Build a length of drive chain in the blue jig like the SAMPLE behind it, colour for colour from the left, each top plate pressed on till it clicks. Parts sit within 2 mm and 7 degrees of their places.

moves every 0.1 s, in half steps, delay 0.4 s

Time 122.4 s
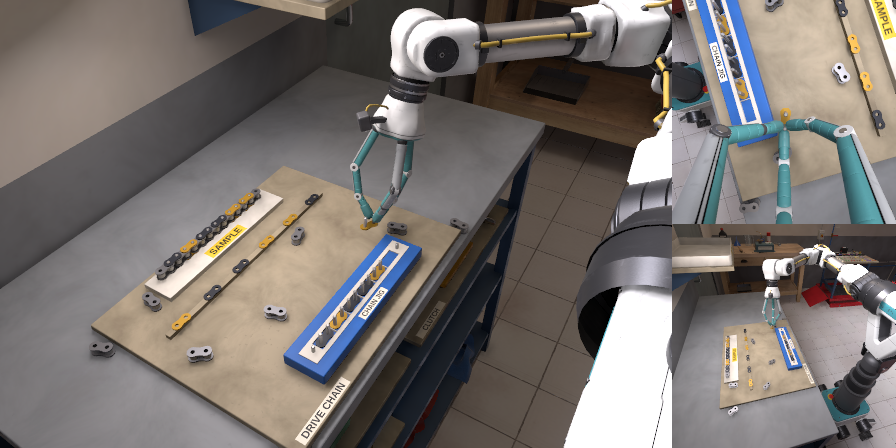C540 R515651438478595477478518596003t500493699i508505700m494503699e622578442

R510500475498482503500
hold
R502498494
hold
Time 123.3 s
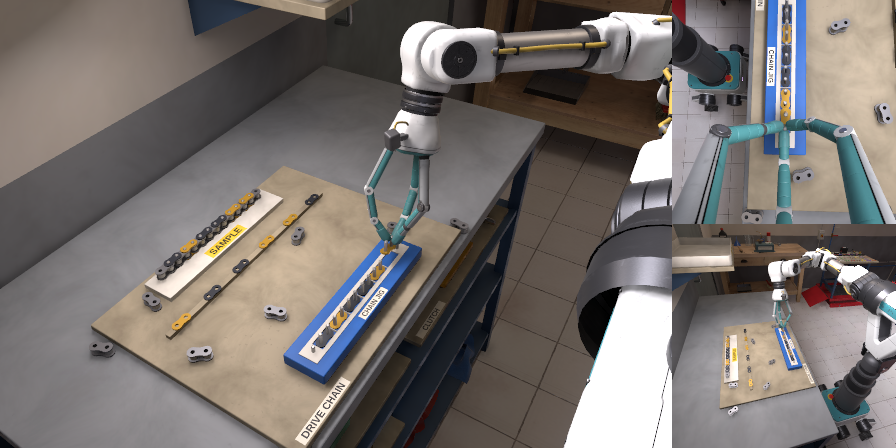C540 R521651426482593468452520585003t500493699i508505700m494503699e625583441

R497516491524494487500
R497518491521494490500e473472508
Re485490504
hold
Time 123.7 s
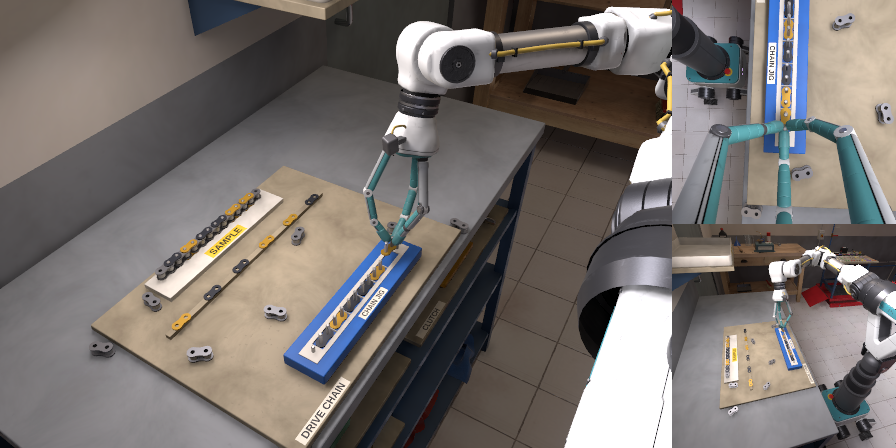C540 R521652426485595473451517586003t500493699i508505700m494503699e624580442

R499500497
hold
hold
hold
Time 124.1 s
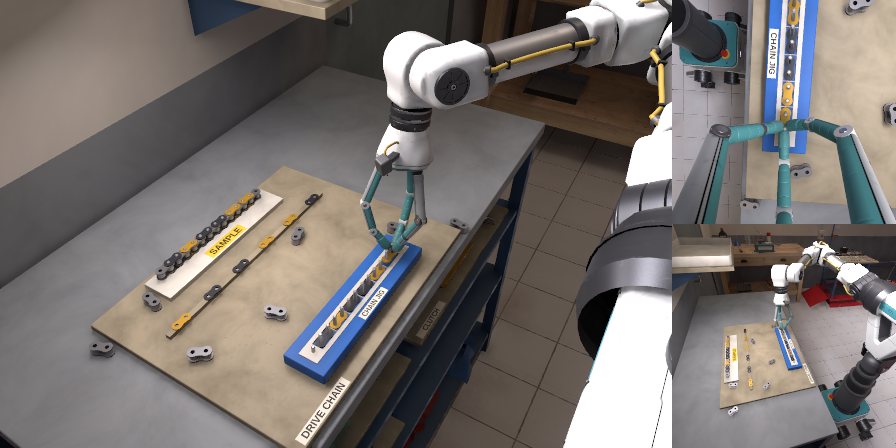C540 R521655426491598483449510585003t500493699i508505700m494503699e618574443

hold
R501498498
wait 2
R499500497504500498500
hold
R499504497504500498500
R499506497
R501506498503502499500
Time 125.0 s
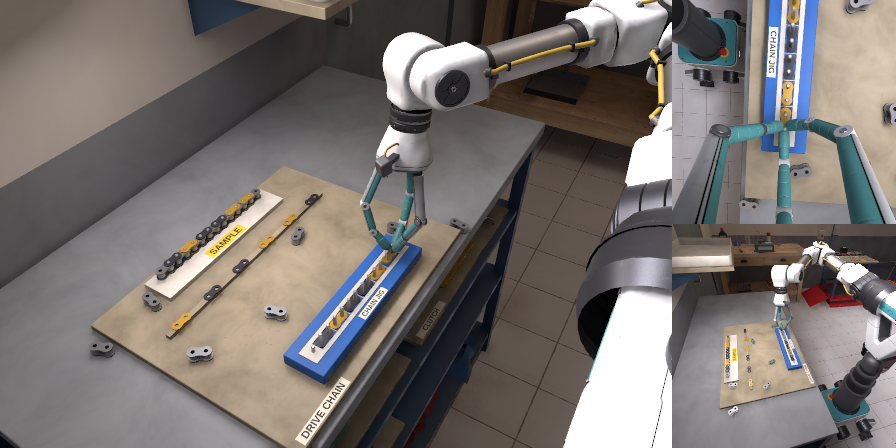C540 R521655426491598483449510585003t500493699i508505700m494503699e618574443

R499504497
R499502497
hold
hold
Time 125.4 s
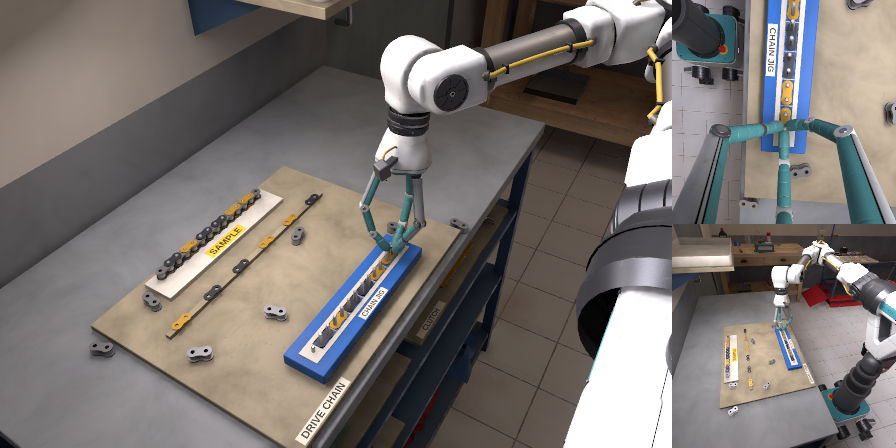C540 R521656426492599485449509586003t500493699i508505700m494503699e617573443

Rt500501500i496498498m503500499
Ri499499500m501500500
Rt500499500i501500500m499500500
Rt500499500i501501500m499501500
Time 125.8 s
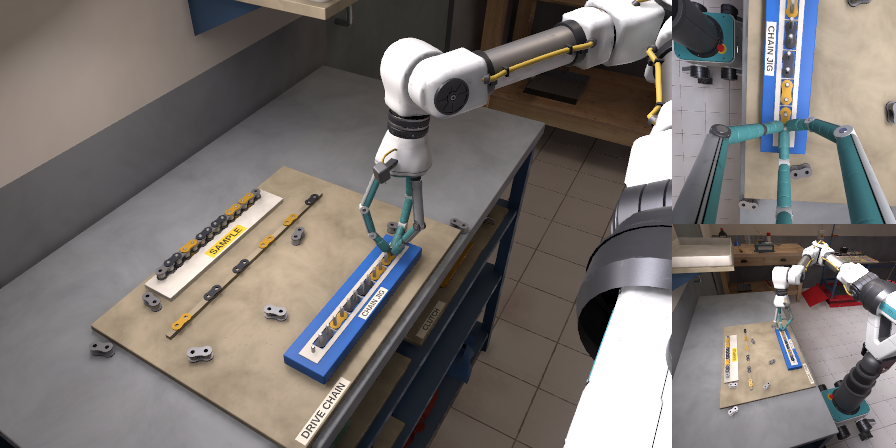C540 R521657426492599486450508586003t500492699i509505700m494503699e617573443

Rt500498500i501501500m498501500
Ri501501500
Rm497502501
hold
Rm496502501
R501496498i499500500
R501492498m496503501
R501488498m495503502
R499486497
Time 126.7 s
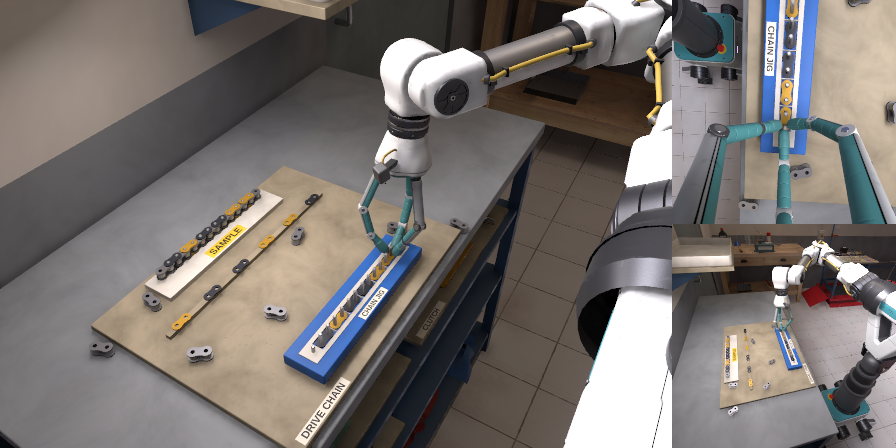C540 R521657426492599486450508586006t500490699i510506700m494503699e617573443

R499488497
Rm501500500
Rm501499499
Rt500499500
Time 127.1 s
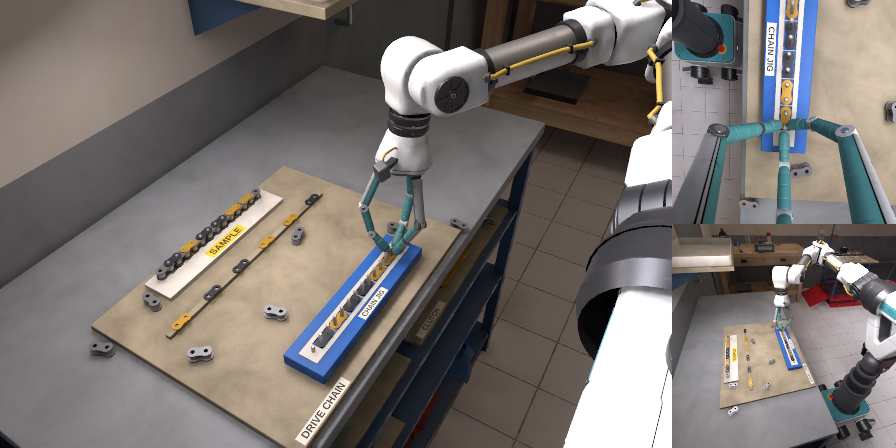C540 R521656426492599486450508586009t500490699i510506700m491506700e617573443

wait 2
R501490498t500497500i502501500m498501500
R504482501501504498500t500492500i507504500m493504500
R511480505501516496500t500487500i512506500m489507500
R521484512502528494500t500487500i512506500m488507500
R532490520500538493500
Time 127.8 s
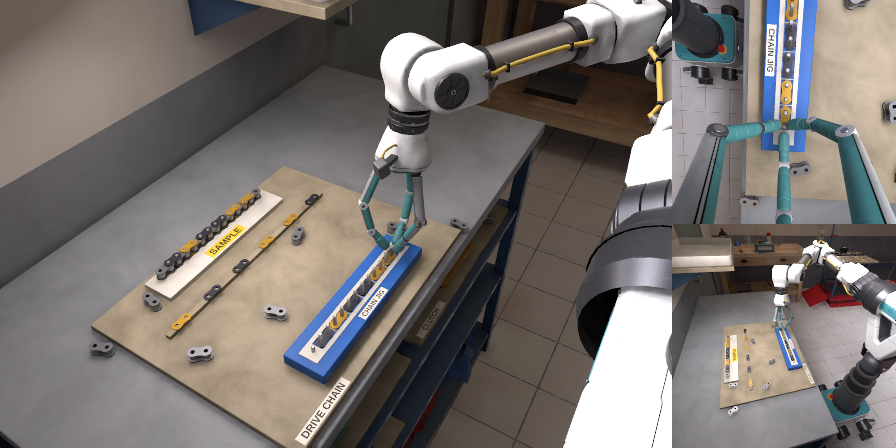C540 R521655426492599486450508586009t500489699i510506700m490505700e617572443

R541494526503544492500
R544496528503548492500
R546498529503548492500
R546498532503548492500
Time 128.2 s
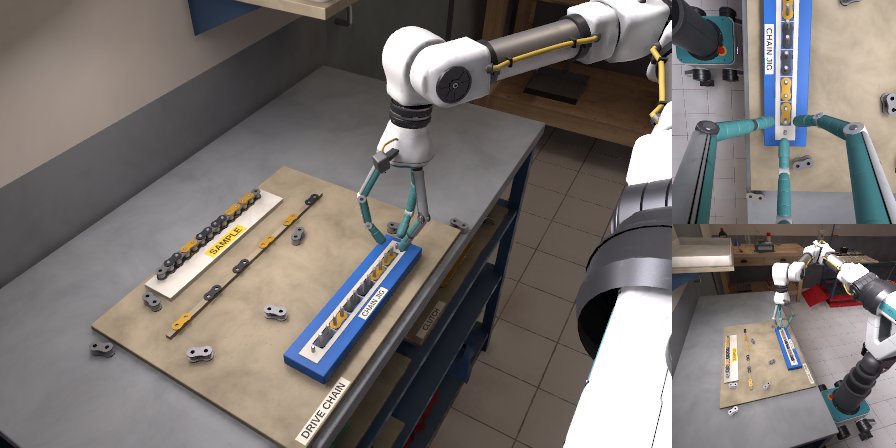C540 R522653427493599487456509589033t500477699i520511700m480511700e618573443

R546498532503548492500
R546496532504548491500
R546496532504548491500e529560483
R546496532504548491500e527556482
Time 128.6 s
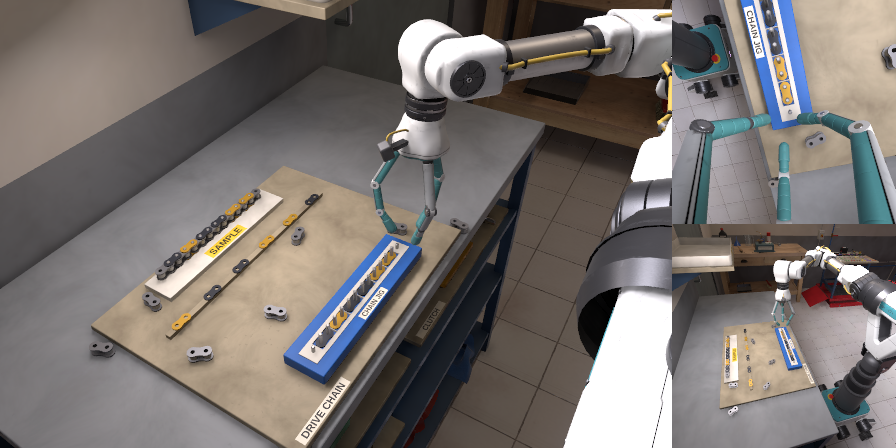C540 R529652432494599489479509597041t500473699i523513700m477514700e625582441

R547498530505548493500e530558477
R547498530505548493500
R547498530505550493500
R547500530505550493500
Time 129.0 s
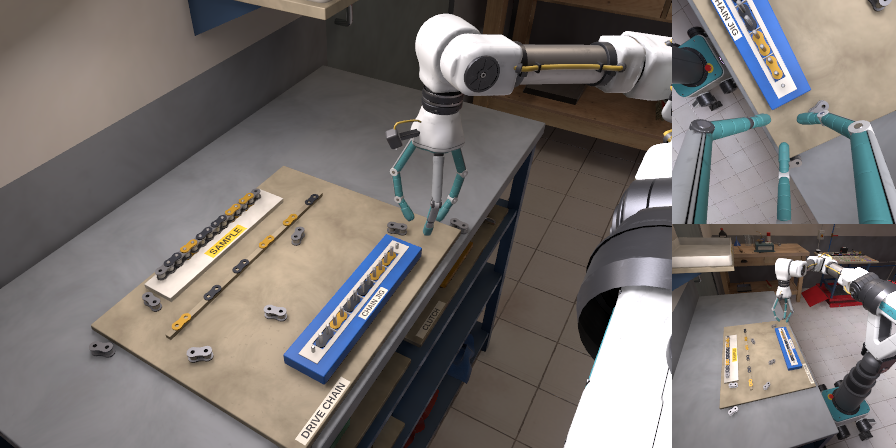C540 R535652437495600492503508600041t500473699i523513700m476514700e630592439

R546504532506548495500
R546518532506548495500
R543530530506546495500
R536534522505542496500e523536474
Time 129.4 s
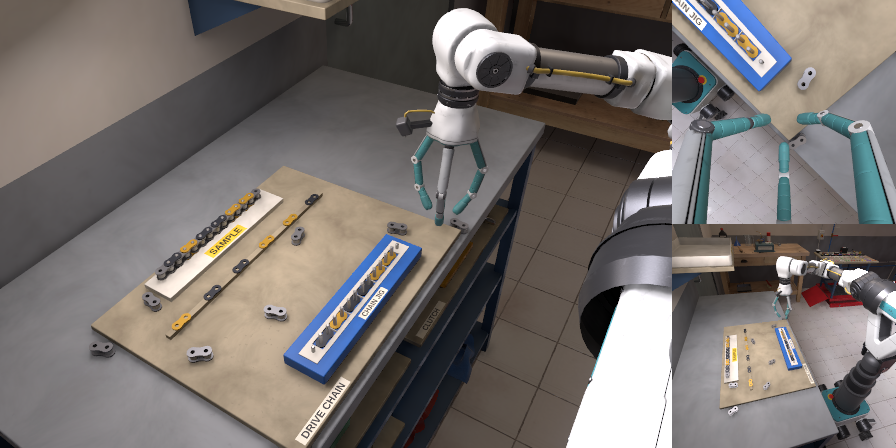C540 R544652443497600495532506594041t500473699i523513700m476514700e634600435

R526530515504532498500e522522479
R516518509504520498500
R508508503
hold
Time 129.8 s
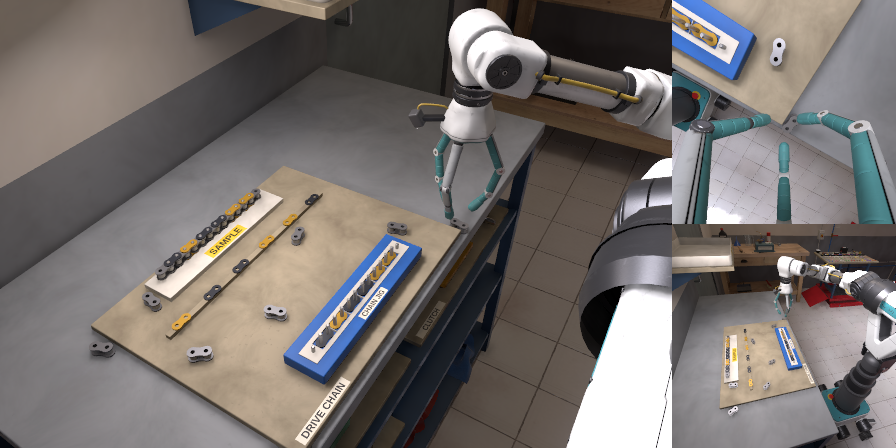C540 R551655449499600498556502583041t500473699i523513700m476514700e637608432

R499498497500502500500
R499498497
hold
R499500497t500503500i497499500m503498500
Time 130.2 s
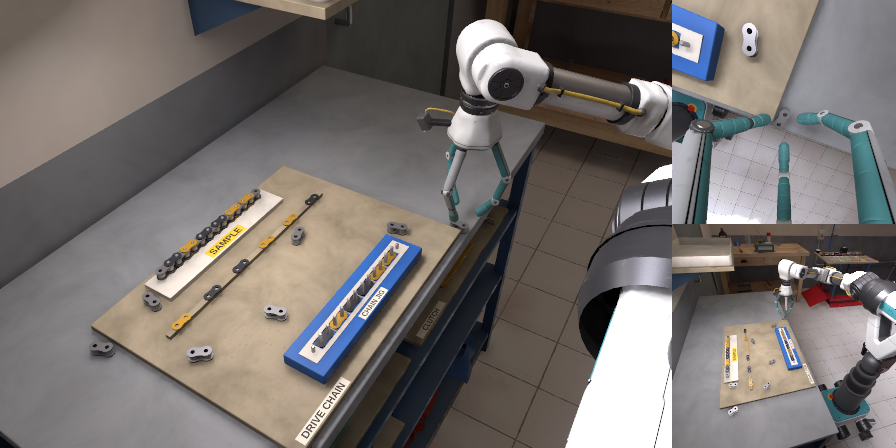C540 R554659452500600500568500574041t500473699i523513700m476514700e640611429

R499508497t500505500i495497500m505497500
R499518497i495497500
R501526498t500505500i495497500m505497500
R501526498t500505500i495497500m505497500
R502520497t500505500i495497500m505497500
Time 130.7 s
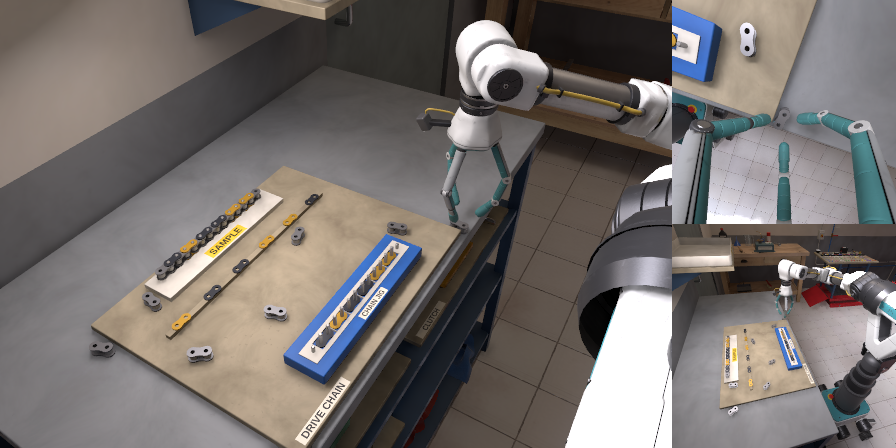C540 R554659452500600500568500573040t500474699i523513700m477513700e640611429

R499514497t500505500i495497500m505497500
Rt500505500i495497500m505497500
Rt500505500i495497500m505497500
R499500502t500505500i495497500m505497500
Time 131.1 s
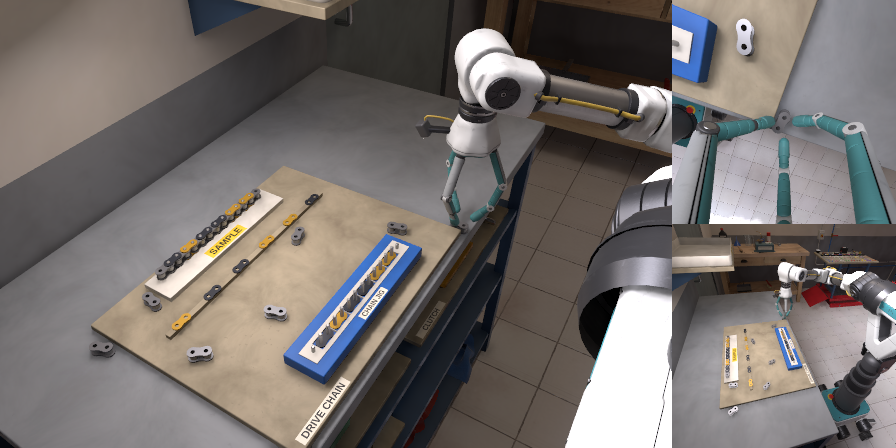C540 R554663452500600500568500573026t500480699i517509700m483510700e640612429

R501500506t500500499i499500500m505497500
R500500510t500499500m505497500
R501500513t500502499i496498498m502498498
R500500514t500507499i491494497m505497497
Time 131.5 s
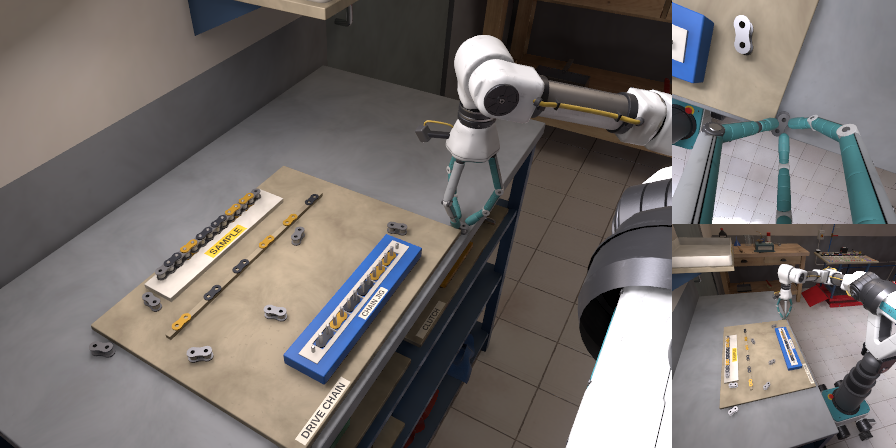C540 R554664452500600500568500573014t500485700i511506700m489506700e641612428

R500500517i491495497
R499500519
R499500519
hold
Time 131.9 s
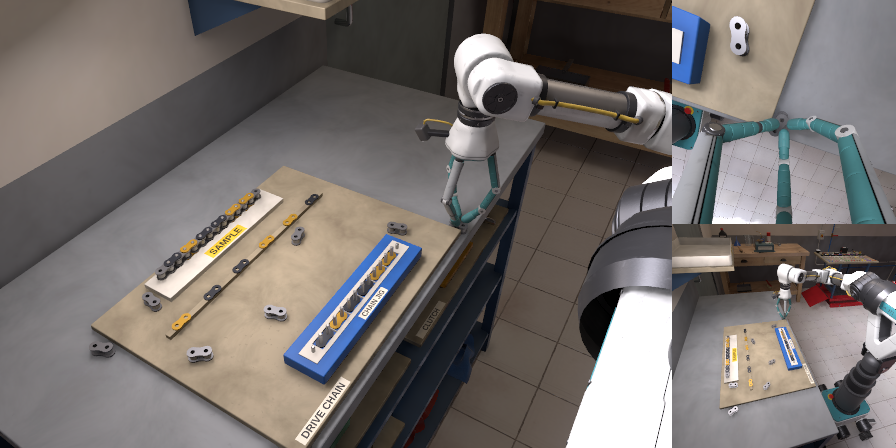C540 R554664453500600499568500573007t500487699i509505700m495503699e640612429

R501500506
hold
hold
hold
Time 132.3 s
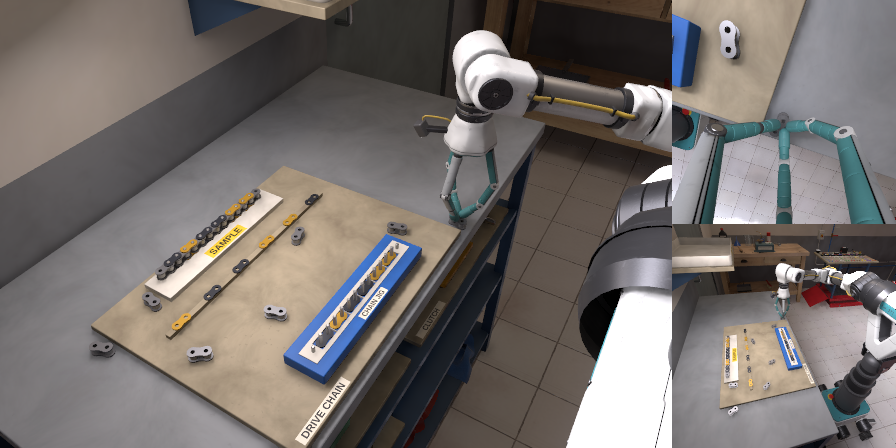C540 R554664456500600499568500573004t500488699i507506699m496503698e640611429

hold
Rt500503499i496495498m501499499
Rt500496500i504500499m493503501
Rt500488500i513505500m484508501
Rt500485501i516507501m482510502
Rt500485501i513507501
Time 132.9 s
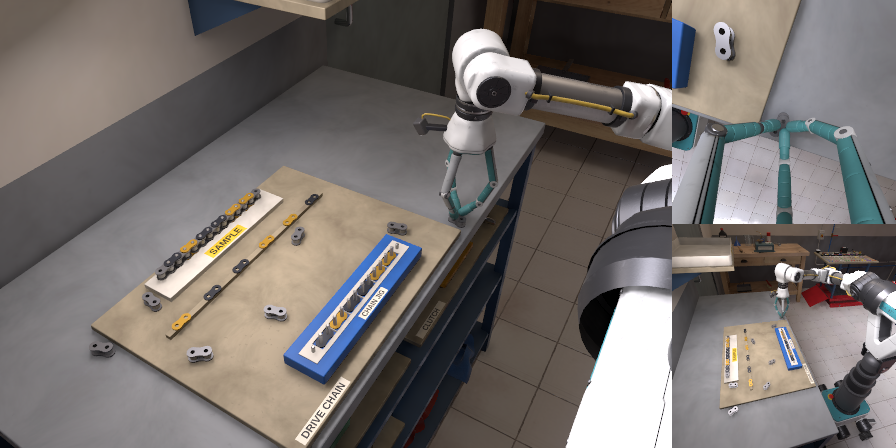C540 R554664457500600500568500573004t500488699i507506700m496503698e640610430

Rt500494500
Rt500499500
hold
R499492497
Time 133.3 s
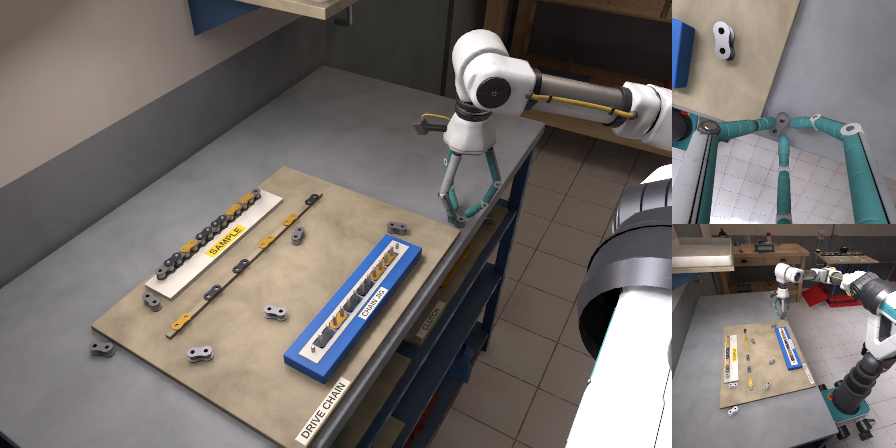C540 R554665457500600500568500573029t500478699i517510699m483510699e640610430

R499486497t500501500
R499482497
R498482496
hold
hold
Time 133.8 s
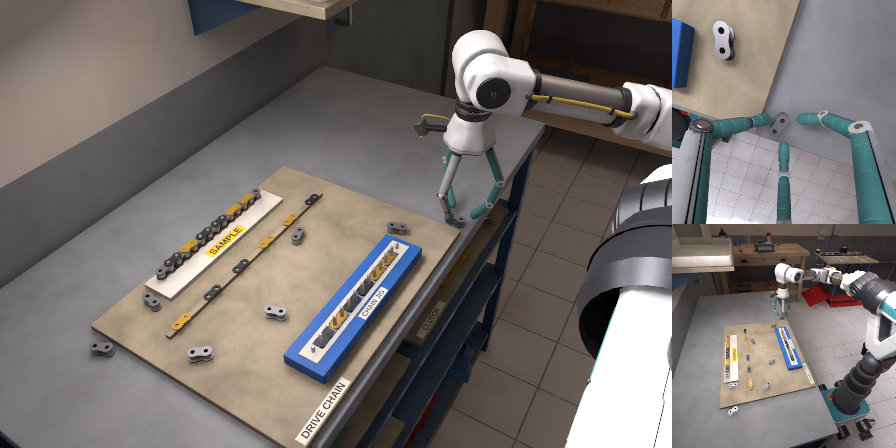C540 R554665457500600500568500573041t500473699i523513700m477513700e640610430

R499494497
hold
hold
hold
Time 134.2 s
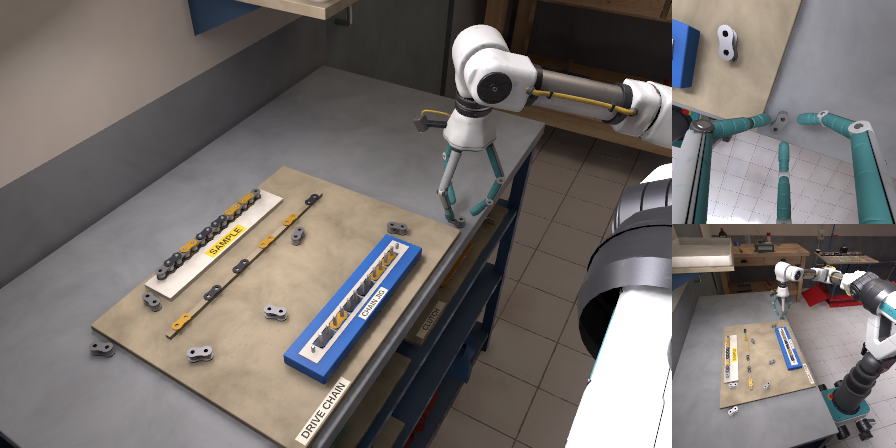C540 R554663457500600500568500573040t500473699i523513700m477513700e639610430

hold
R502508494502508501500t500503500i497498500m503498500
R503518492502516501500t500505500i495497500m505497500
R504524491502516501500t500505500
R503524492t500505500i495497500m505497500
R502520494500506500500t500505500i495497500m505497500
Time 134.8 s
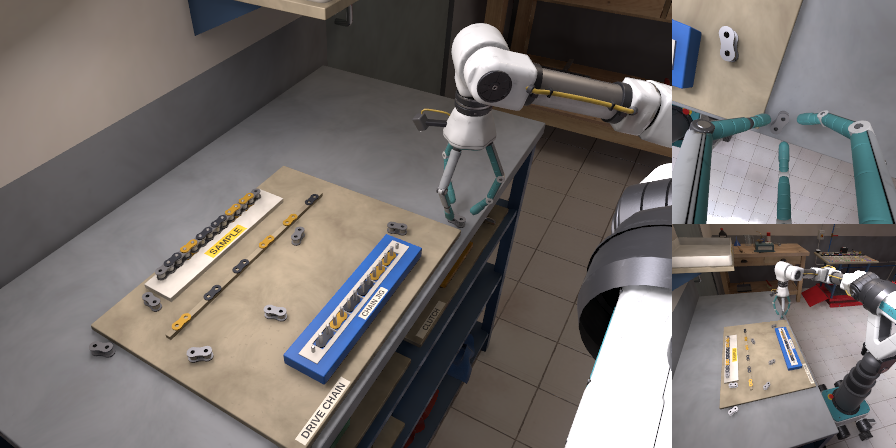C540 R554662457500600500568500573040t500473699i523513700m477513700e639610430

Rt500505500i495497500m505497500
R499506497t500505500i495497500m505497500
Rt500505500i495497500m505497500
Rt500502499i497498499m503498499
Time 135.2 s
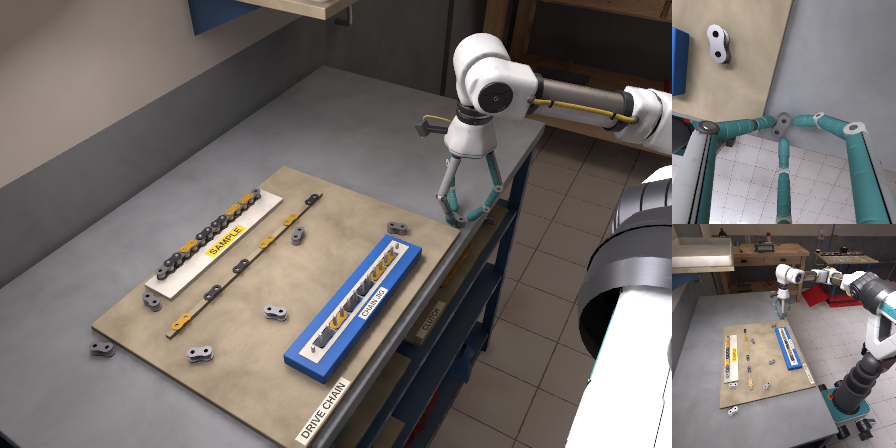C540 R554666456500600500573500568027t500480699i517510700m483510700e640612429

R499500497t500505498i492495497m508495497
hold
Rt500506498i494496497m506496497
Ri495496498m505496498
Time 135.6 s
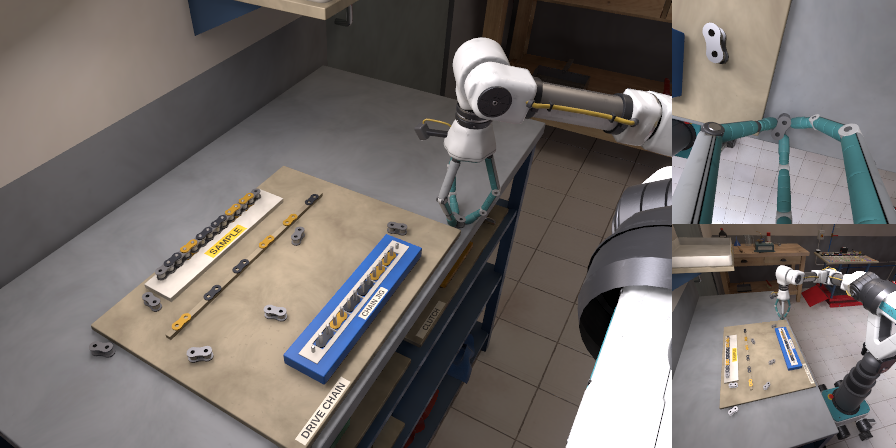C540 R554667456500600500574500567018t500484700i513508700m487508700e640612429

Rt500504499i503499501m502495499
R499496497500498500500i504499501m500495499
R497486493500492500500m500494499
R492470490500482500500t500505499
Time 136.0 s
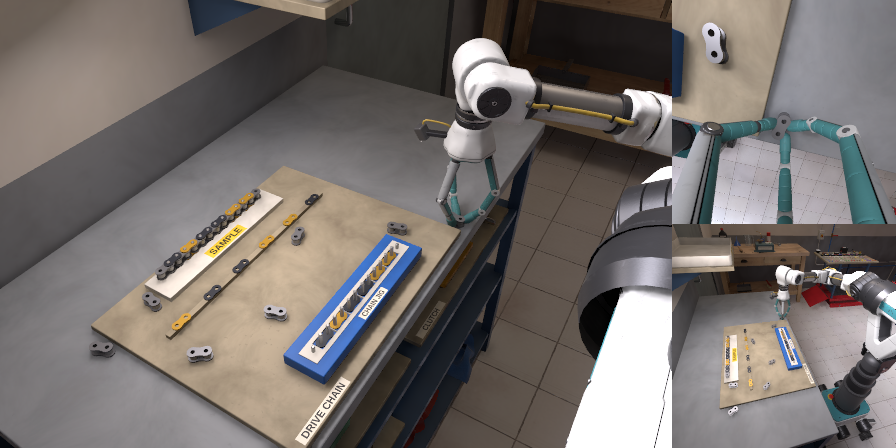C540 R554668456500600500574500567012t500484699i508506698m490508699e640612429

R483444483502470501500
R474424477502460501500
R468420473500452500500
R467428470501450498500
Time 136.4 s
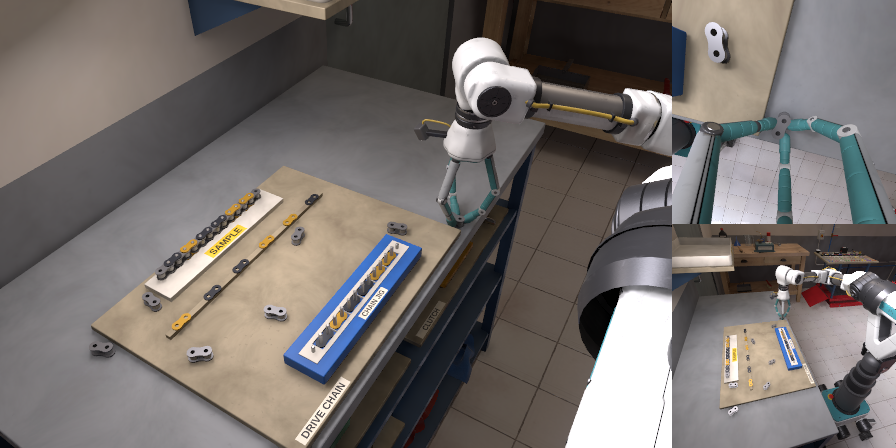C540 R554667456500600500573500569014t500483699i510506699m490507699e640612429

R464450468500448500500
R464470468500448500500
R464486468500448500500
R464494468500448500500
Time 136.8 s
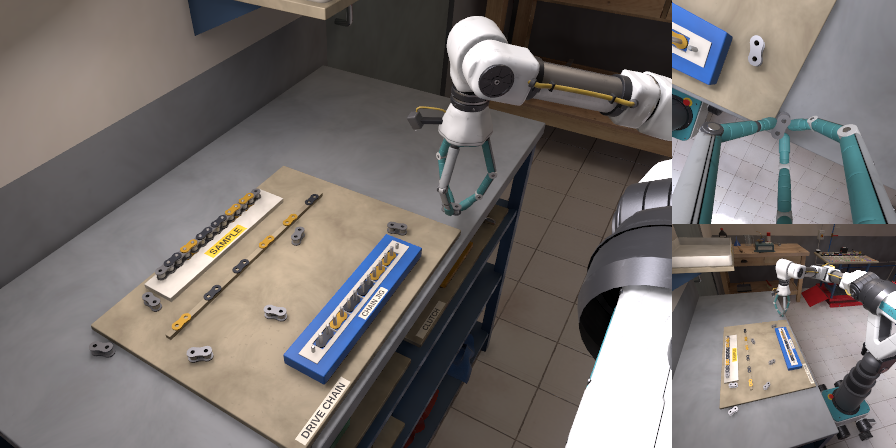C540 R551658453499600500559500581014t500483700i510506699m490507699e638607432

R464498468498448499500
R465498466498448499500
R464498468500448500500
R464496468500448500500
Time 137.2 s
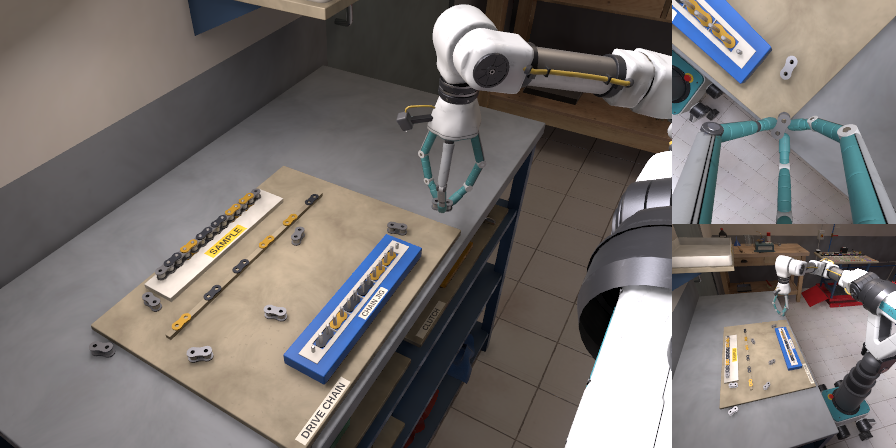C540 R544652448500600501530499595014t500483700i510506699m490507699e634599436

R464496468499448502500
R464498468499448502500
R464498468500448500500
R464498468500448500500e469460513
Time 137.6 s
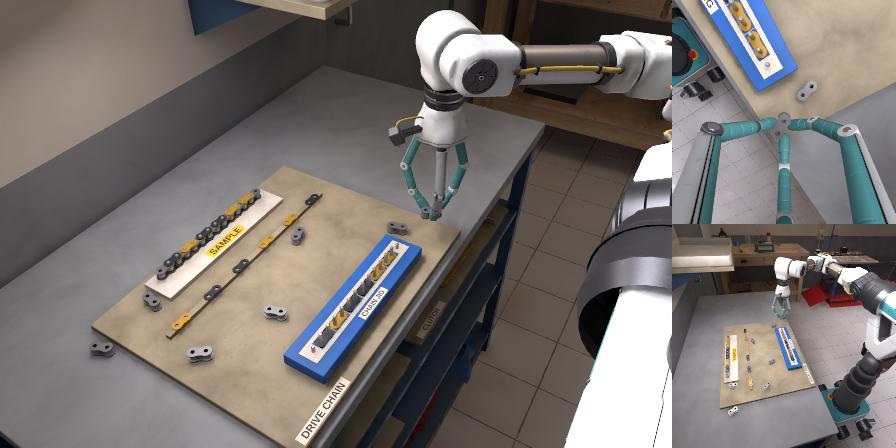C540 R538652444500600500502500600014t500483700i510506699m490507699e630591439

R464496468500448500500e466458511
R464496468499448502500e467464509
R464496468499448502500e463462508
R465498466500448500500e463464508
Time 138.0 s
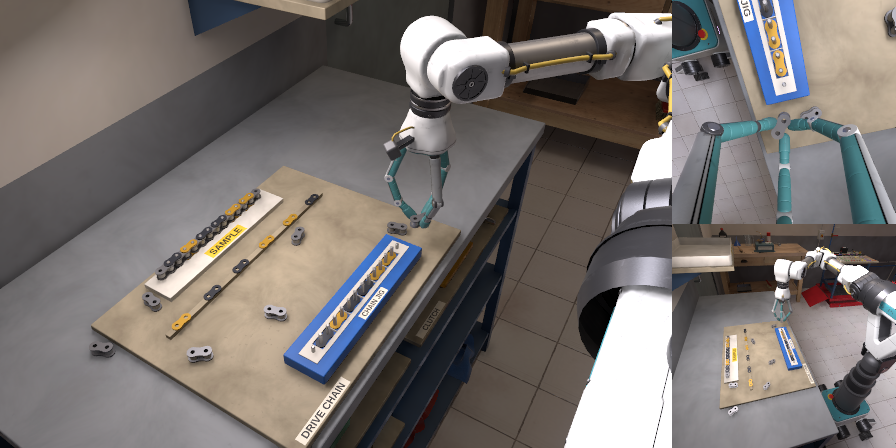C540 R533652439500600500477500597014t500483700i510506699m490507699e625582441

R465500466500448500500
R467500470500448500500
R473500476499456502500
R479502481499466502500
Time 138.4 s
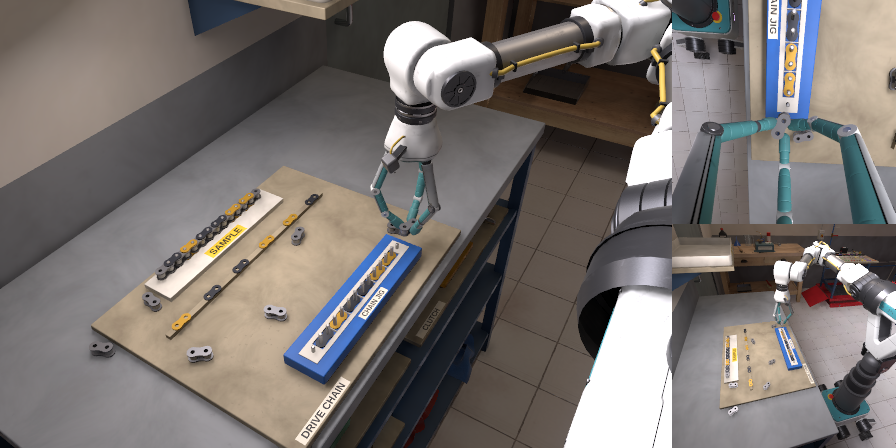C540 R527652434500600500447500585014t500483700i510506699m490507699e618574443

R489502488500478500500
hold
hold
hold
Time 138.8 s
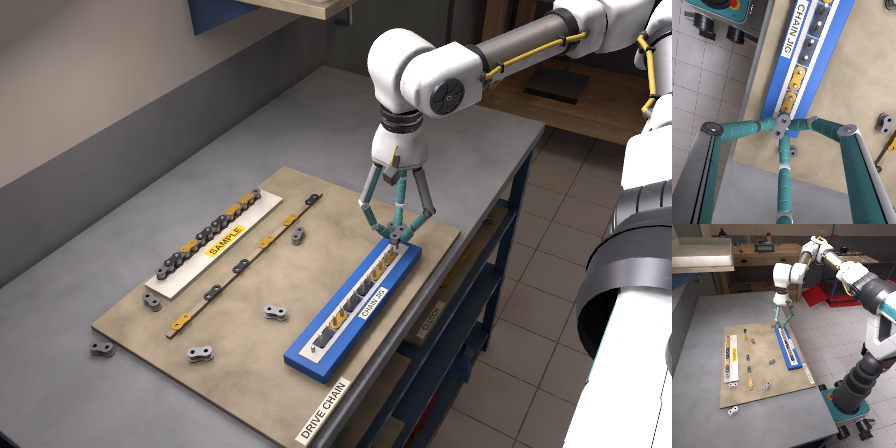C540 R522652430500600500427500568014t500483700i510506699m490507699e612567444

hold
R501498498496498499500
R500500500493498500500
R500504500493498500500
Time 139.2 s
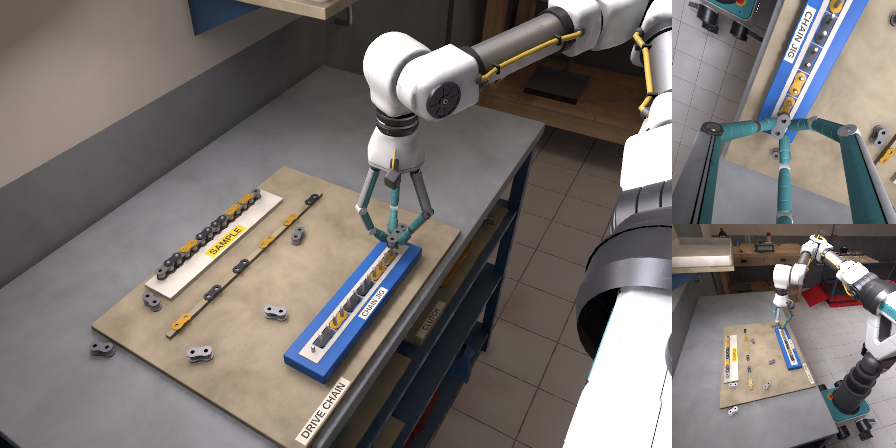C540 R521653429501600500422500562014t500483700i510506699m490507699e610566444

R501508498
R499514497
R499520497
R499522497
R499520497
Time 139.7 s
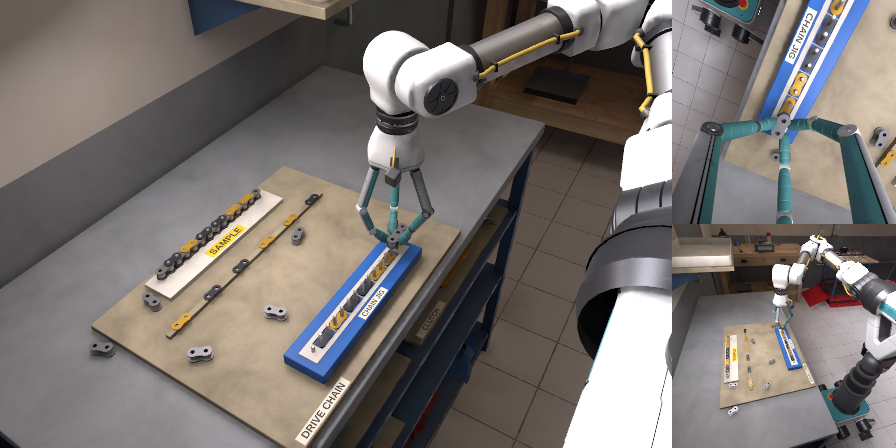C540 R521653429501600497421502562014t500483700i510506699m490507699e610566444

R501514498
hold
hold
hold
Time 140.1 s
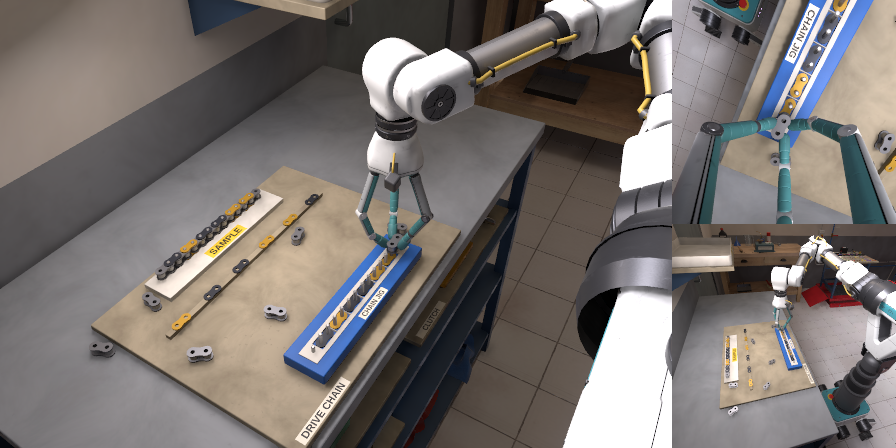C540 R521656429501600496421503561014t500483700i510506699m490507699e609567445

R501498496
hold
Rt500504499i501498500m500497500
Rt500501500i500499500m500499500
